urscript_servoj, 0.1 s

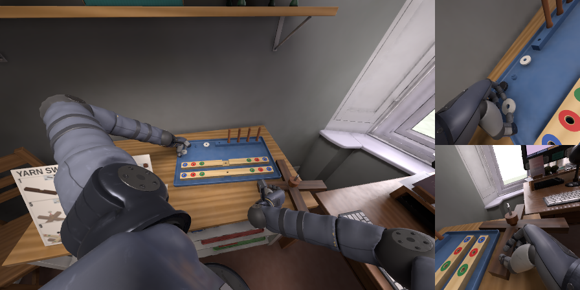R joints 75 -12 -130 83 -164 81 13, 522 147 34, 55 58 -60, 74 -68 1, 1, tips 19 34 124, 17 56 124, 6 44 73, -10 41 65, -21 39 58. L joints 40 97 -86 97 31 -21 83, 368 616 23, 0 0 -100, -86 -52 0, 18, tips 17 -24 106, 17 -69 108, 6 -44 66, -10 -40 59, -22 -41 53. Torso joints 703. Base. Head 46 44. Camera 104 58 639, 50 52 -69, 72 -69 0
servoj([1.3140, -0.2082, -2.2762, 1.4479, -2.8645, 1.4106, 0.2299]) # right
rq_move(252) # right
set_thumb([0.019, 0.034, 0.124]) # right
set_index([0.017, 0.056, 0.124]) # right
set_middle([0.006, 0.044, 0.073]) # right
set_ring([-0.010, 0.041, 0.065]) # right
set_little([-0.021, 0.039, 0.058]) # right
servoj([0.7000, 1.6936, -1.5041, 1.6943, 0.5404, -0.3720, 1.4551]) # left
rq_move(208) # left
set_thumb([0.017, -0.024, 0.106]) # left
set_index([0.017, -0.069, 0.108]) # left
set_middle([0.006, -0.044, 0.066]) # left
set_ring([-0.010, -0.040, 0.059]) # left
set_little([-0.022, -0.041, 0.053]) # left
set_torso([0.703])
set_base([0.000, 0.000, 0.0000])
set_head([0.8027, 0.7633])

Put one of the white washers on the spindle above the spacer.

servoj([1.2986, -0.2127, -2.2822, 1.4252, -2.8535, 1.3864, 0.2205]) # right
rq_move(240) # right
set_thumb([0.015, 0.032, 0.124]) # right
set_index([0.015, 0.061, 0.125]) # right
servoj([0.6874, 1.7169, -1.4617, 1.7113, 0.6262, -0.3839, 1.3721]) # left
rq_move(247) # left
set_thumb([0.017, -0.025, 0.105]) # left
set_index([0.018, -0.064, 0.106]) # left
set_middle([0.006, -0.045, 0.065]) # left
set_ring([-0.010, -0.041, 0.058]) # left
set_little([-0.021, -0.041, 0.052]) # left
